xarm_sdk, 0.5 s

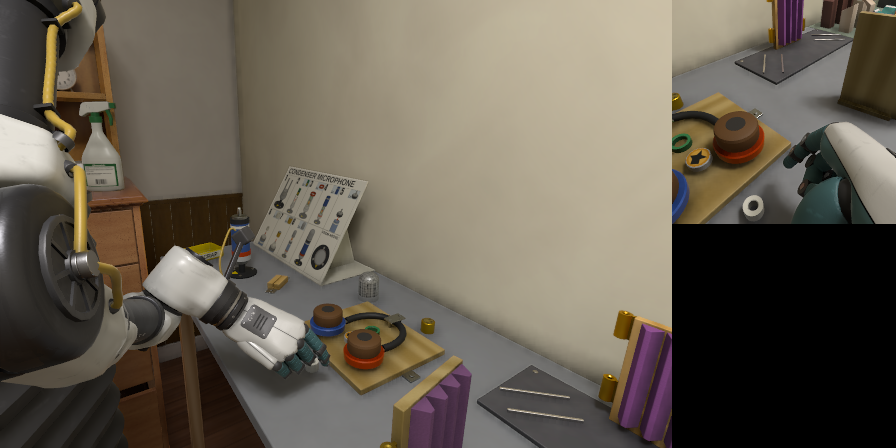R 102 -439 52, 48 -33 -81, -57 -82 0, 52, tips 15 -1 124, 15 88 126, 7 44 75, -10 40 66, -21 39 60. Base. Camera -410 -451 402, 96 -7 -26, -7 -100 2
arm.set_servo_cartesian([101.9, -439.2, 52.4, -180.0, -35.9, -34.6])
arm.set_gripper_position(461)
arm.move_thumb(15.0, -1.1, 124.4)
arm.move_index(15.1, 88.4, 125.5)
arm.move_middle(6.6, 43.5, 74.5)
arm.move_ring(-9.7, 40.3, 66.2)
arm.move_little(-21.5, 38.6, 59.7)
base.move(0.0, 0.0, 0.0)

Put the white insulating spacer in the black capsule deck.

arm.set_servo_cartesian([102.1, -439.0, 52.6, -180.0, -36.0, -34.6])
arm.set_gripper_position(204)
arm.move_thumb(14.9, 21.0, 124.4)
arm.move_index(15.1, 73.0, 125.5)
arm.move_middle(6.4, 43.5, 75.0)
arm.move_ring(-9.7, 40.4, 66.2)
arm.move_little(-21.3, 38.6, 59.7)
base.move(-0.1, 0.1, 0.0)
